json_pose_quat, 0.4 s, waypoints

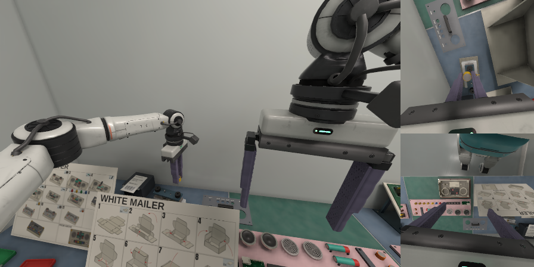R 367 -63 1179, 0 0 -100, 0 100 0, 128. L 580 258 993, 0 0 -100, -100 1 0, 25. Base. Camera 158 27 1389, 88 28 -38, 30 -95 0
{"right": {"position": [0.367, -0.063, 1.179], "rotation": [0.000, 0.001, 1.000, 0.002], "gripper": 0.128}, "left": {"position": [0.580, 0.258, 0.993], "rotation": [0.002, -0.704, 0.710, -0.001], "gripper": 0.025}, "base": [0.000, 0.000, 0.000]}

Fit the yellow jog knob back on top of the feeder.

{"left": {"position": [0.572, 0.323, 0.984], "rotation": [0.001, -0.704, 0.710, 0.001], "gripper": 0.000}}
